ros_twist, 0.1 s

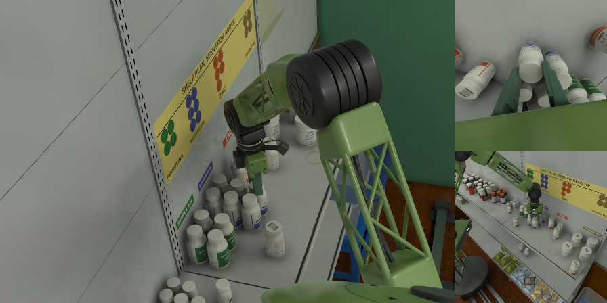R 820 31 84, 0 0 -100, -99 13 0, 36. Base. Camera -299 449 1145, 75 -24 -61, -38 -92 -11

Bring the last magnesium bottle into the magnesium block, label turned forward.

twist: {linear: {x: 0.001, y: 0.003, z: -0.011}, angular: {x: 0.00, y: 0.00, z: 0.00}}
gripper: {position: 0.030}
cmd_vel: {linear: {x: 0.000, y: 0.000}, angular: {z: 0.00}}
